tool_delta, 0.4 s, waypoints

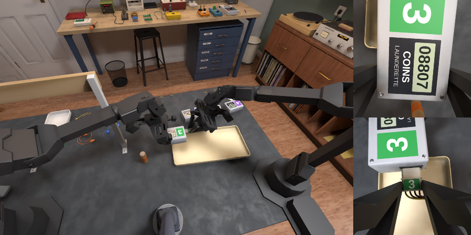R 60 522 380, -47 87 -12, -15 5 99, 22. L -38 531 352, 24 97 0, 18 -5 -98, 60. Camera 664, 0 76 65, 100 0 0

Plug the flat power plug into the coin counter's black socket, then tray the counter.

R503501501500500500495 L499500500500500500490
